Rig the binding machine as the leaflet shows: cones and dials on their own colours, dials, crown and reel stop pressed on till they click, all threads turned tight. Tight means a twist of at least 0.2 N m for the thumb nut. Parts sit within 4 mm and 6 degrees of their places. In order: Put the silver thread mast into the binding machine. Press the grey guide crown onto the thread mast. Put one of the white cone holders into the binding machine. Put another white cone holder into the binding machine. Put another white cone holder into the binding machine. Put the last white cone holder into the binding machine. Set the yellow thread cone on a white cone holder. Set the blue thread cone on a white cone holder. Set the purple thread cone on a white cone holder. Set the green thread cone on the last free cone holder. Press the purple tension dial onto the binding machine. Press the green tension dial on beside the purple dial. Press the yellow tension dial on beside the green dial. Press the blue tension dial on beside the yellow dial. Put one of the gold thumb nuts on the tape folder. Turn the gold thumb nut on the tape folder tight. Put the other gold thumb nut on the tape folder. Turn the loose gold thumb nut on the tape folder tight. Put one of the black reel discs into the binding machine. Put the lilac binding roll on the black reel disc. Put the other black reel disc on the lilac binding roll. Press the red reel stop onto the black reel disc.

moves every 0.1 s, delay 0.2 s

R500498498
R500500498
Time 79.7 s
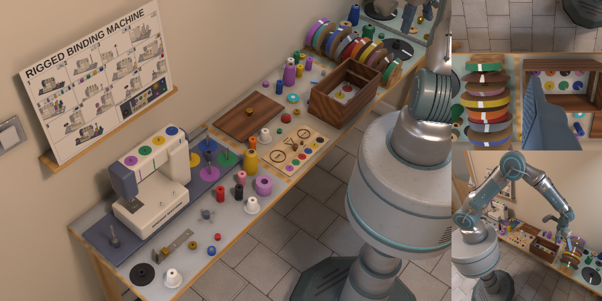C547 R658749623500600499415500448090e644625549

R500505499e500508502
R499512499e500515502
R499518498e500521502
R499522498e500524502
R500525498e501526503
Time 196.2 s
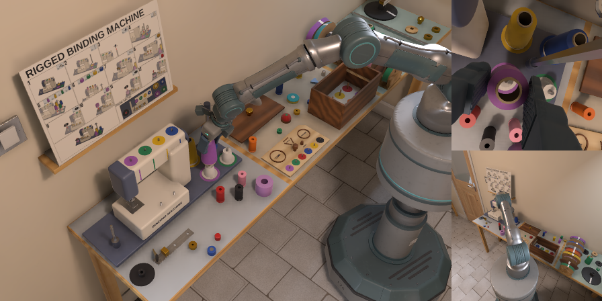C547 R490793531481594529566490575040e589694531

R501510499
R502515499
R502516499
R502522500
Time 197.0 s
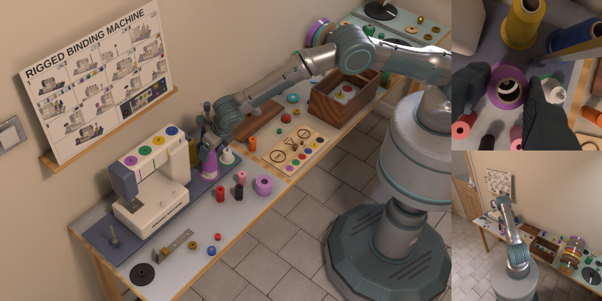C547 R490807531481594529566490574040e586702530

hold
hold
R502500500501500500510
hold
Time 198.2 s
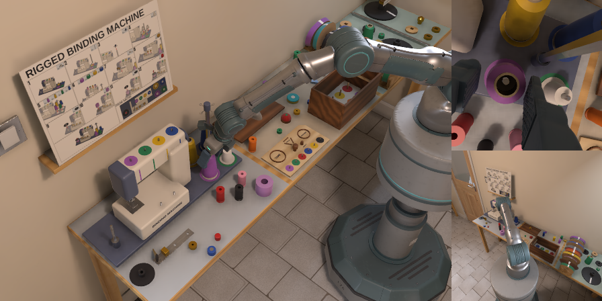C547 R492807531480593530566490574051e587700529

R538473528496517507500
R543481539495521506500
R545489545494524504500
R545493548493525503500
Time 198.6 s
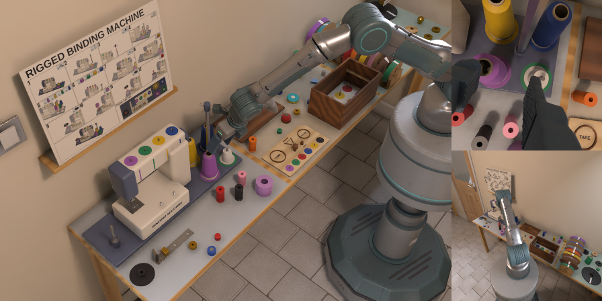C547 R504794538476592530579501561051e598678535

R546495550493524503500
R545496550493524503500
R545496549493524503500
R545496549493525502500
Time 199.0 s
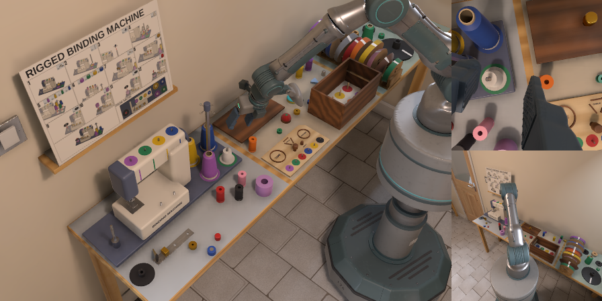C547 R520792556479594528593510534051e605668543

R545496549493524503500
R544496549493524503500
R544496549493524503500
R544496549493524503500
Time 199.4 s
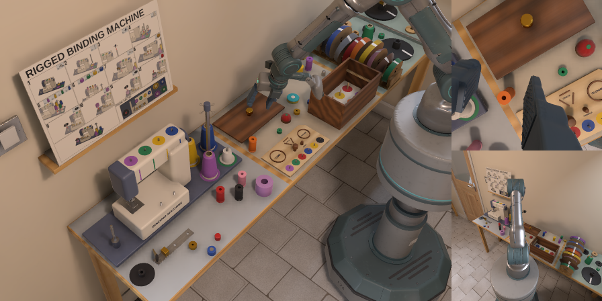C547 R538791576484596525599517499051e614660555

R544496549494524503500
R544496549494524504500
R544496549494524504500
R544496549494523504500
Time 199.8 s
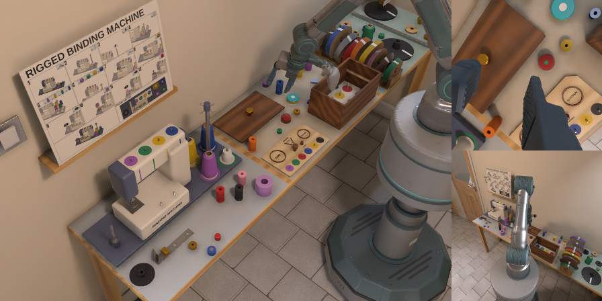C547 R558790599486597519589520460051e627653568

R543496549494523504500
R543496549495524504500
R544496549495524504500
R544496549495523504500
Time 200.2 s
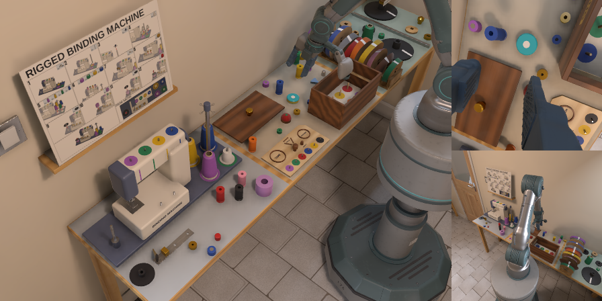C547 R574789616486598515572521434051e634651576

R543496550495523505500
R543496550495523505500
R543496549495523504500
R543497549496523504500
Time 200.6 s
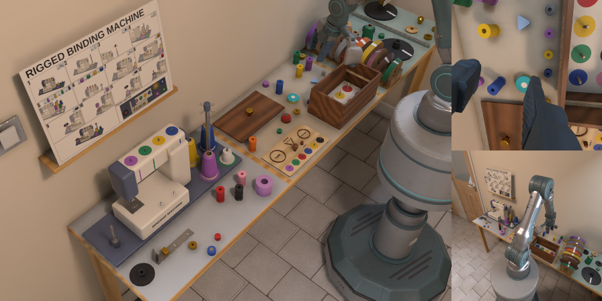C547 R591788636484598512544518412051e644650586

R543497550496524505500
R543497549496524505500
R543496550496523505500
R543497549496523504500
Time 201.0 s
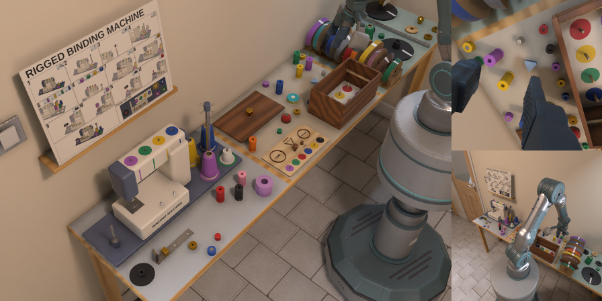C547 R611787660479597511507512401051e655653598

R543497550496523505500
R542498549497524505500
R542500549497524505500
R541504549497524505500
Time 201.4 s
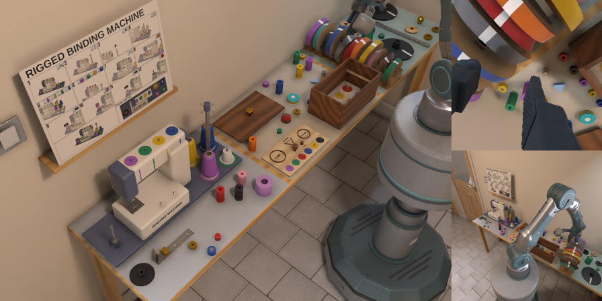C547 R629786680476596511474504404051e664657609

R540511548498524505500
R539520546498524505500
R535525540499522505500
R529526534499519504500
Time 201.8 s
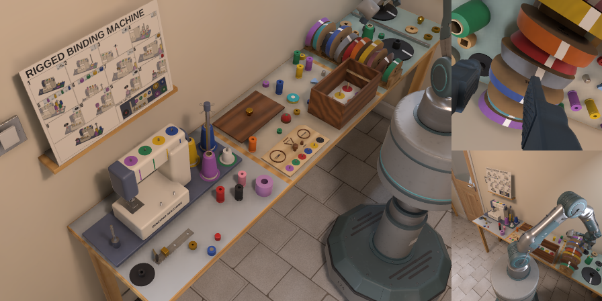C547 R644788698473595514446498416051e670663618

R520520524500515503500
R512514515501510502500
R506507507501505501500
R502502502501502500500
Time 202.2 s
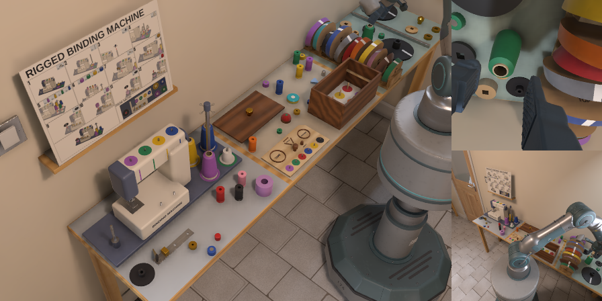C547 R656799713472594519425491434051e676675629

hold
R499498499
hold
hold
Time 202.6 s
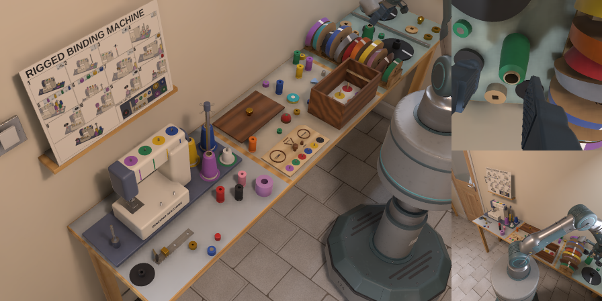C547 R658801715472594521422491438051e677676630

hold
R498498498
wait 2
R500499498
hold
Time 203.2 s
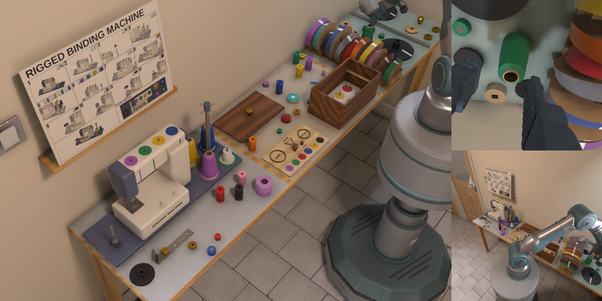C547 R658801715472594521422491438051e677676630

hold
R498502499
R497507500
R494515502
R493520504
R492524505
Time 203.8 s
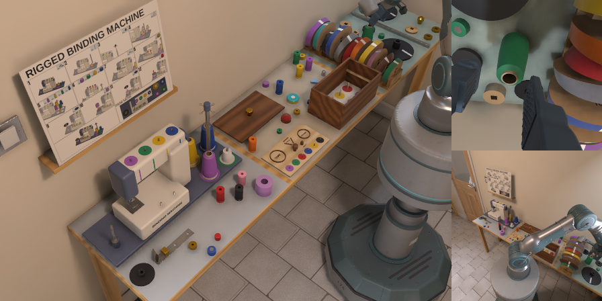C547 R657802715472594521422491438051e677677631

R493523505
R494518503
R496513501
R498506501
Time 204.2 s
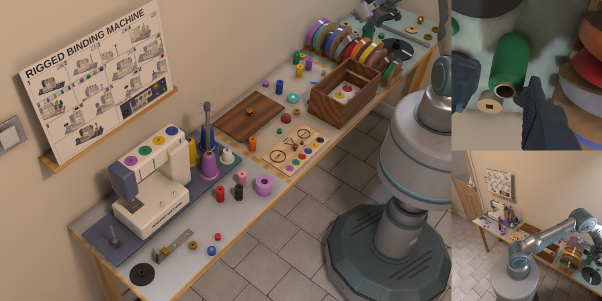C547 R654812718472594521422491438051e675684636

R501502501
hold
hold
R500498499500500500484
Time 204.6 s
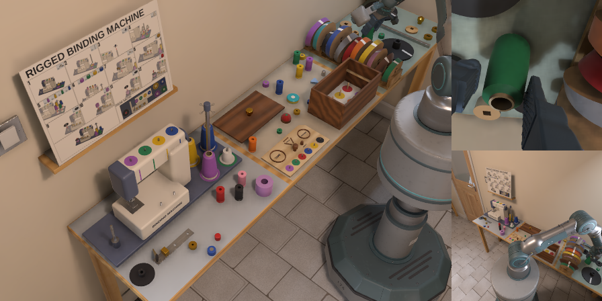C547 R653816719472594521422491438051e674687637

hold
hold
hold
hold
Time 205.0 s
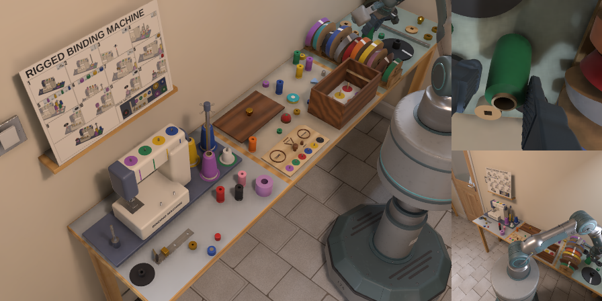C547 R654816719472594521422491438043e675687638

hold
R500492498500500500491
R499482497500499499500
R498467495501497499500
R495455491501493498500
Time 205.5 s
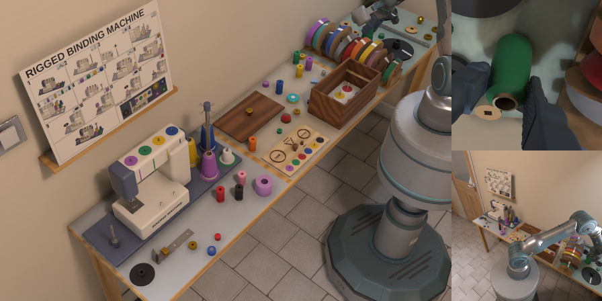C547 R654815719472594521422491438041e675687637

R492443485502489498500
R488438480503485497500
R482439474503482497500
R477444468501480498500
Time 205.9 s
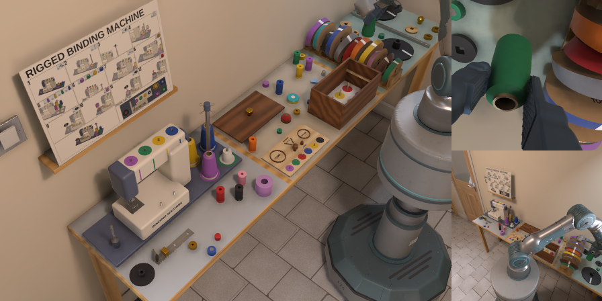C547 R652799716472594520428494431041e674676630

R470454460499479499500
R465464454498479500500
R460477449497479501500
R458487446496479502500
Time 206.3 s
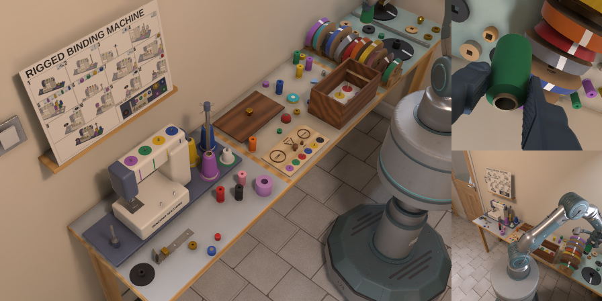C547 R641775701470594514452498412041e670659612

R457497444496479502500
R457502444497479501500
R457504444497479501500
R457505444497479501500
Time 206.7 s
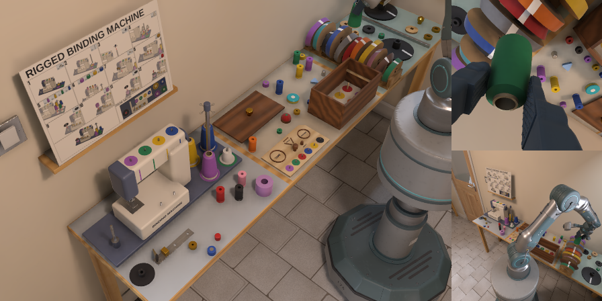C547 R627770683466594502476494403041e666654605

R458506444498479500500
R458507444498479499500
R458507444498479499500
R459507445497480499500
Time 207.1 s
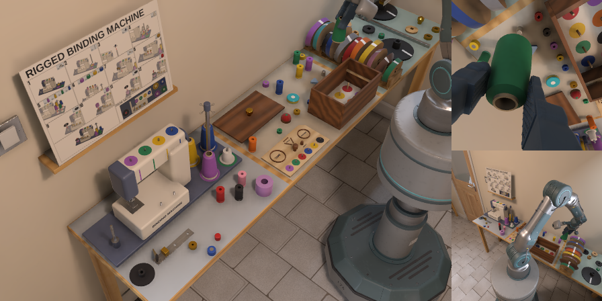C547 R609773660467594490505491401041e659652598

R463506451497482499500
R469505458497485498500
R479503470498489499500
R487502481498493499500
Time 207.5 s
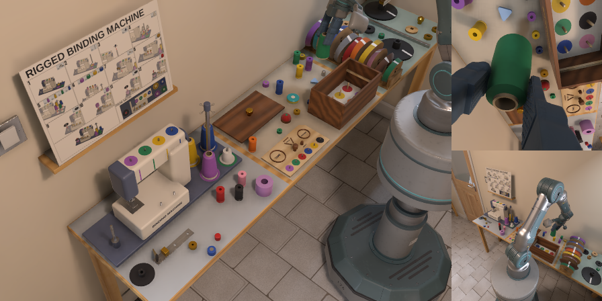C547 R593776639474594479532488406041e649652593

R495500491499496500500
hold
hold
R501499499
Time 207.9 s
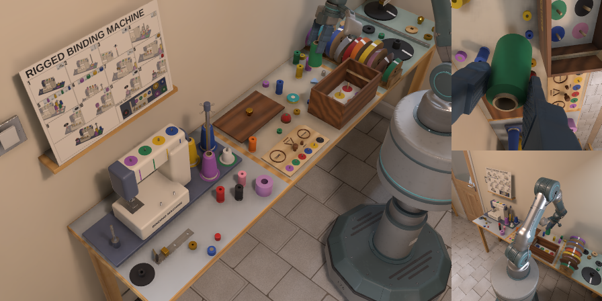C547 R586777630479594474543485411041e645653592

hold
hold
R501499500
R502499500
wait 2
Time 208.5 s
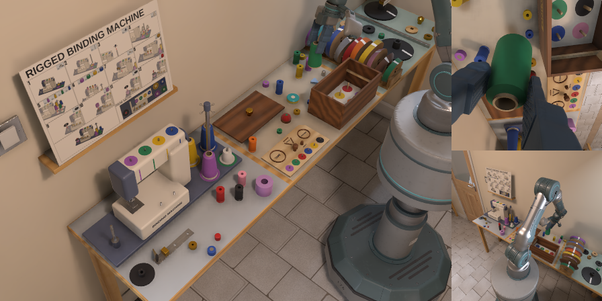C547 R586777630479594474543485411041e645653592

hold
B499502500
B497509500
B495519500
B492530500
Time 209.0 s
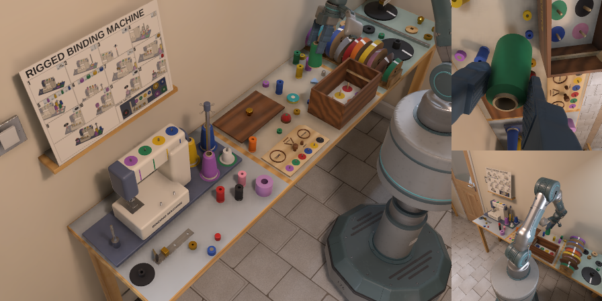C547 R587777630479594474543485411041e645653591

B489539500
B486548500
B484555500
B482561500
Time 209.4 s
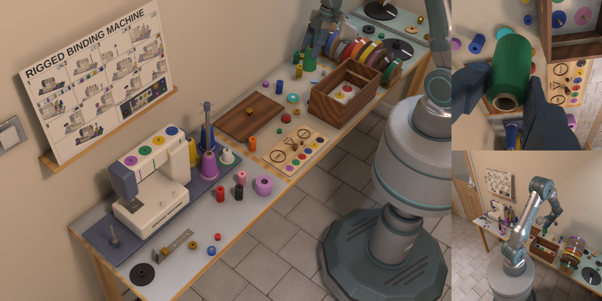C547 R579777622479594474543485411041e637653583

B481565500
R500499499 B481568500
B481569500
B480568501
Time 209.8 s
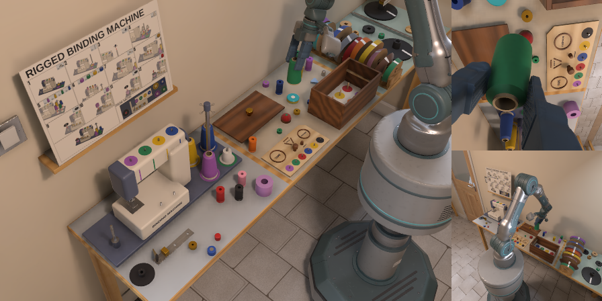C547 R560777600479594474543485411041e615653559

B481566501
B482563500
B484557500
B485550500
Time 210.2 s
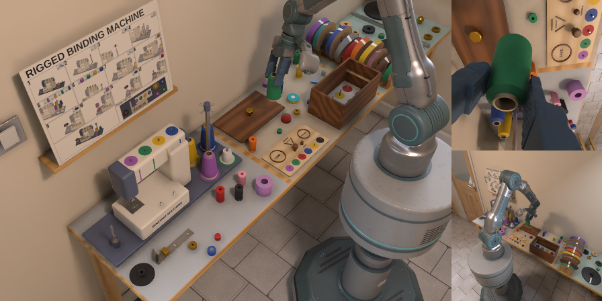C547 R542777581479594474543485411041e601653543

B488542500
B491533500
B494523500
B496513500
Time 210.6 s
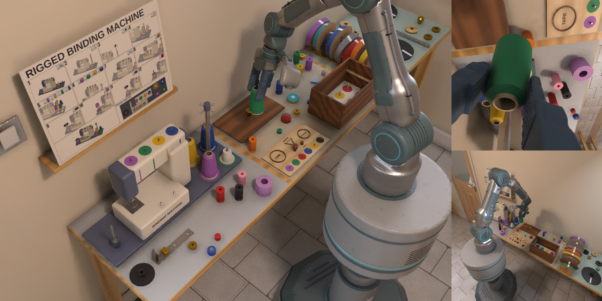C547 R527777564479594474543485411041e586653526

hold
hold
hold
hold
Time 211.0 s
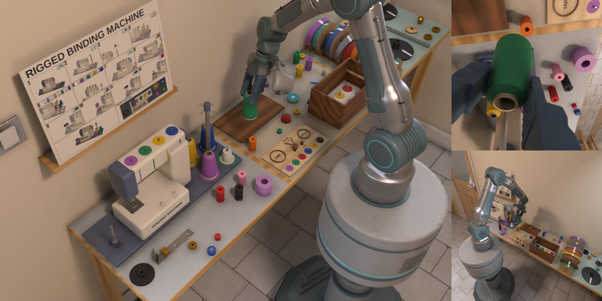C547 R523777560479594474543485411041e581653521

hold
R498501496500498501500
R495504492500496501500
R489509484501492502500
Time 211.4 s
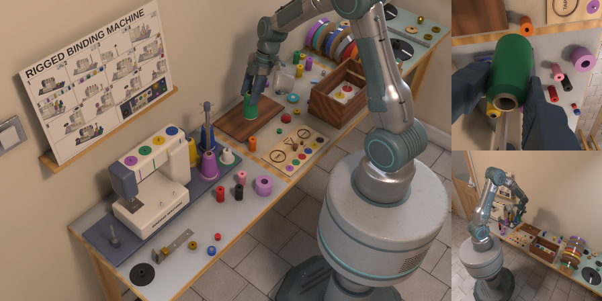C547 R523777560479594474543485411041e581653521

R483514477501489502500
R477519469501485503500
R473522466501483503500
R475521467501483503500
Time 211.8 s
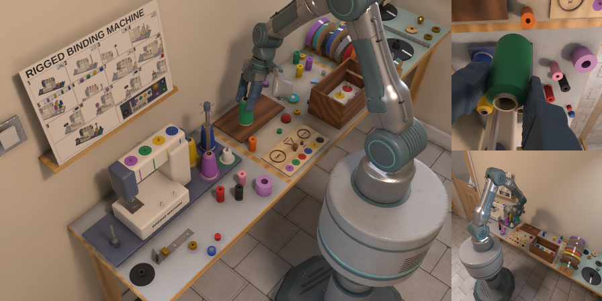C547 R519781554480594472553487416041e577654521

R480518473501486503500
R487512481500491502500
R493507489500494501500
R497502495
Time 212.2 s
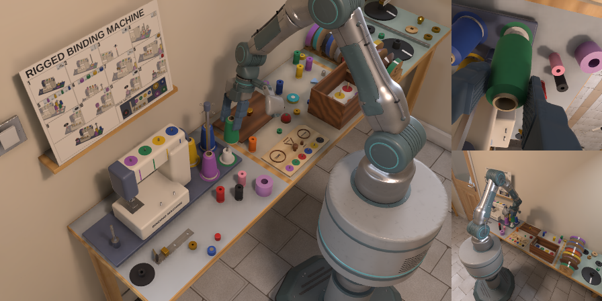C547 R508791541483594469571490430041e567659520

hold
hold
hold
hold
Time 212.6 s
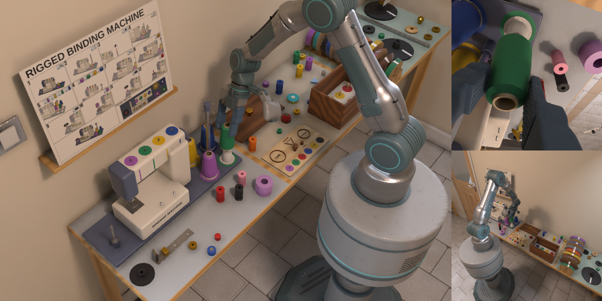C547 R506793538484594468575490434041e565660520

hold
R502498500
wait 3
R501503500
R502509500
R502514500500500499500
R501516500
R501523500
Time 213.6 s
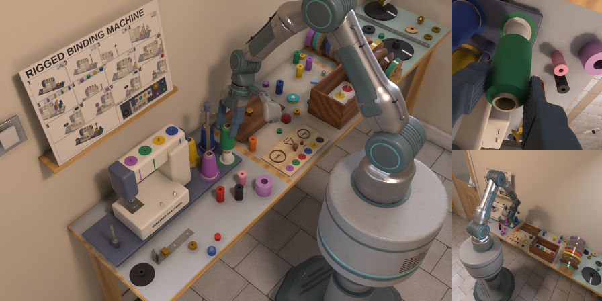C547 R506795539484594468575490434041e564661520

R501528500
R502526500
R501518500
R501508500
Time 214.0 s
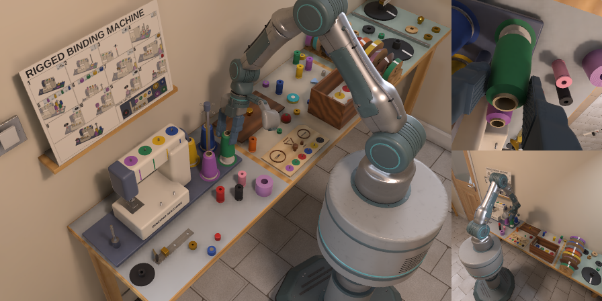C547 R506806539485594468575489434041e558668525

hold
hold
R501499499500500500510
hold
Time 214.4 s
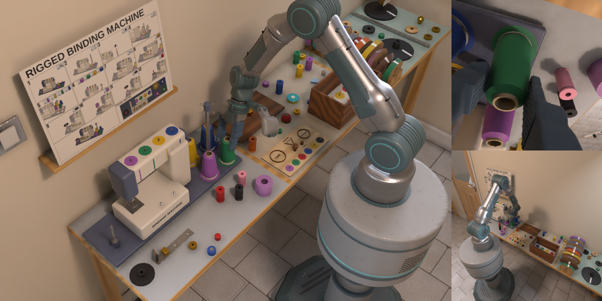C547 R506810539485594468574490434041e557669526

hold
hold
R502497500
R504492501
R508486503500501501500
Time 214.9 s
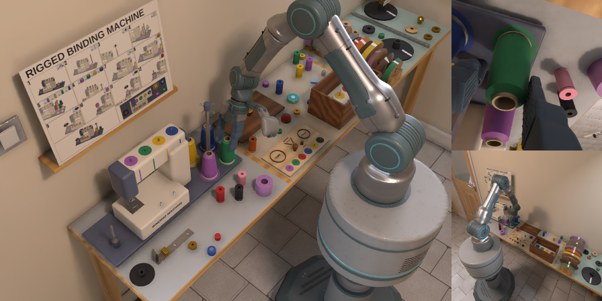C547 R506810539485594468574490434051e557669526

R512480508500503500500
R516478516500505500494
R520481531500510499500
R523488545500516499486
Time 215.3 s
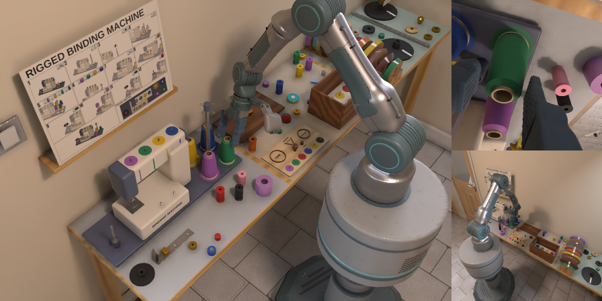C547 R508805540484594469573490433051e560666525

R522497556500521499500
R521505562501523499500
R519509564501524498500
R519510564502524498500
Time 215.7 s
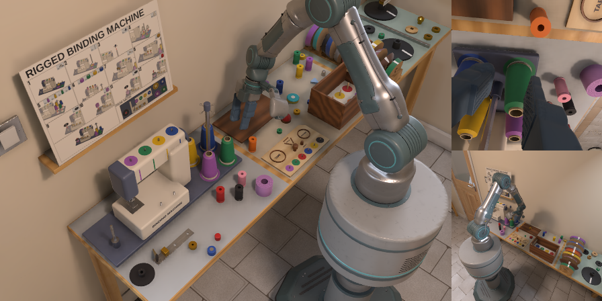C547 R517800557479594472558489419037e569664531

R518510563502524498500
R518511564502525498500
R518511564502525498500
R518511564503524498500
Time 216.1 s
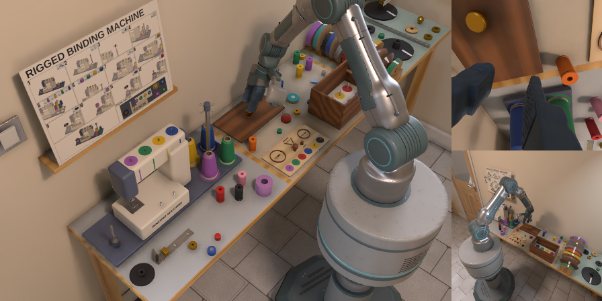C547 R525805587473595483523489403037e576673546

R518511564503524499500
R518511564503525499500
R519511564503525498500
R518510563503524498500
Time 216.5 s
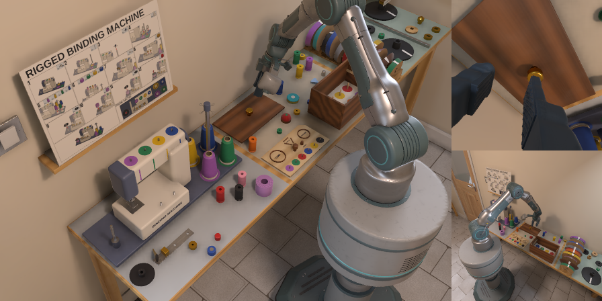C547 R532809610472596493492490401037e579679554

R516509556502521499500
R513507546502518499500
R508505532502513499500
R504502519502508499500
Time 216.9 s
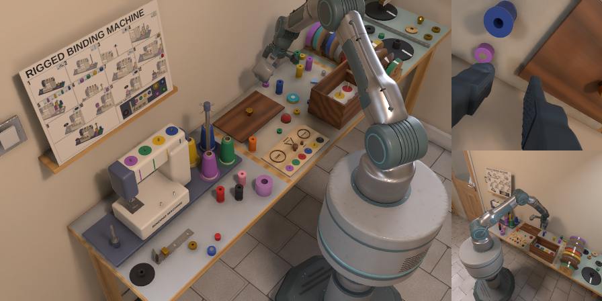C547 R540814635474596504460493409037e583691563

R502500508
hold
R499499499501500500500
R499499499
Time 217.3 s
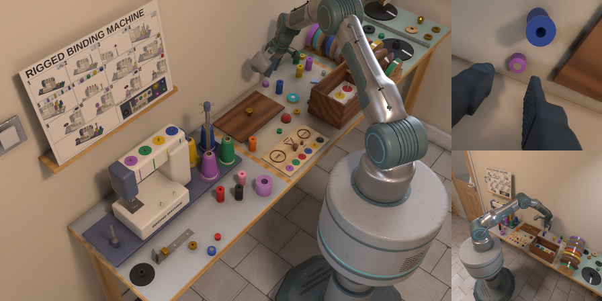C547 R542816645476597508448494415037e584697567

hold
hold
R499499498
hold
hold
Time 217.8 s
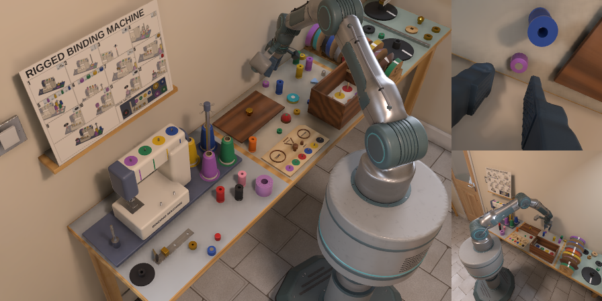C547 R542816646476597509448495415037e584697567

R500498498
hold
hold
R498504499
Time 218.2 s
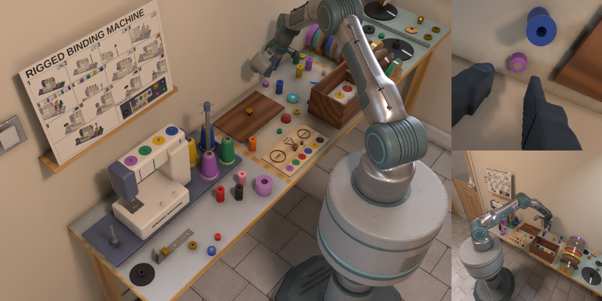C547 R542816645476597509448495415037e584697567

R497509500
R495518500
R494522501
R493525500
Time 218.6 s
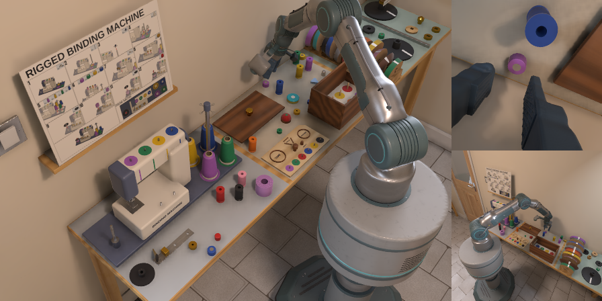C547 R541820646476597509448495415037e583700568

R494523501
R495518500
R497512500
R499505501
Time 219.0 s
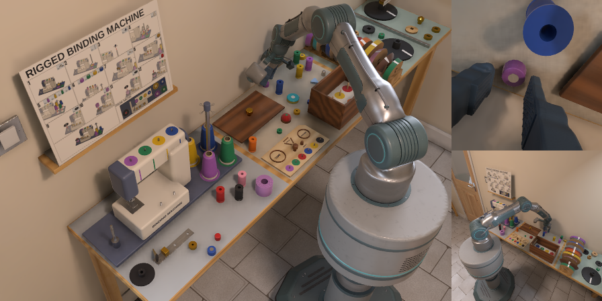C547 R538830646476597509448495415037e581708570

R501501501
hold
hold
R500498499500500500477
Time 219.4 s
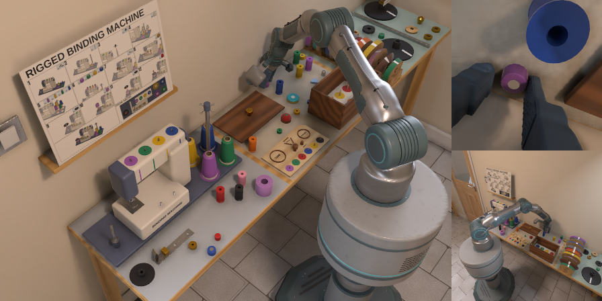C547 R538832647476597509448495415037e580710571

hold
hold
R500499499
hold
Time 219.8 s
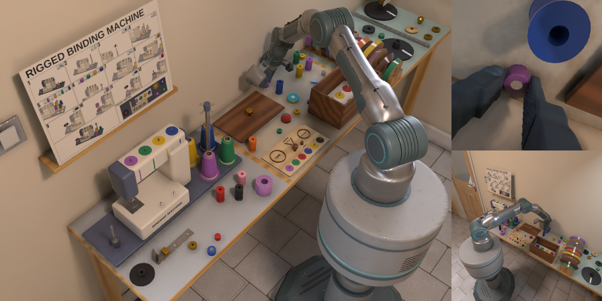C547 R538832647476597509448495415026e580710571

hold
R500492498
R499484495
R496471486501500501500
R491463474501499501500
